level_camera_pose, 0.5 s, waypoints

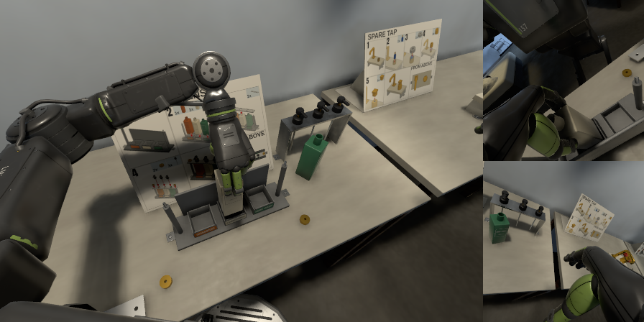R 433 255 231, 0 100 0, 12 0 99, 96, tips 15 -12 123, 21 106 124, 4 106 125, -13 107 122, -28 104 102. L -33 392 273, 0 100 0, -36 -1 93, 46, tips 15 -14 124, 24 -75 126, 7 -75 125, -10 -43 56, -22 -42 51. Base. Head 7 50. Camera 569, 0 77 64, 100 0 0
R608564308500600500512500599096t500500500i500500500m500500500r500500500l500500500 L492598318500600500464499593046t500500500i500500500m500500500r500500500l500500500 B500500500 E500500

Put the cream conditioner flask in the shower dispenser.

L492601318500600500464500593031t502474495i499512497m499512496r499500500
